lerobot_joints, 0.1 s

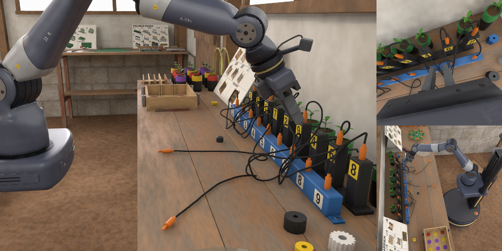R joints 21 50 54 15 47 -29, 720 -203 160, 52 1 -85, 1 -100 0, 21. Torso joints 484. Base. Camera 391 -924 373, 12 95 -30, 99 -12 0
{"j1.pos": 20.6, "j2.pos": 50.5, "j3.pos": 54.1, "j4.pos": 15.1, "j5.pos": 46.7, "j6.pos": -28.6, "grip.pos": 19, "t1.pos": 484.3, "forward.pos": 0.0, "left.pos": 0.0, "turn_left.pos": 0.0}

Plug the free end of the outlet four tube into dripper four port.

{"j1.pos": 18.0, "j2.pos": 49.1, "j3.pos": 54.2, "j4.pos": 8.3, "j5.pos": 55.9, "j6.pos": -21.8, "grip.pos": 19, "t1.pos": 484.3, "forward.pos": 0.0, "left.pos": -0.1, "turn_left.pos": 0.0}
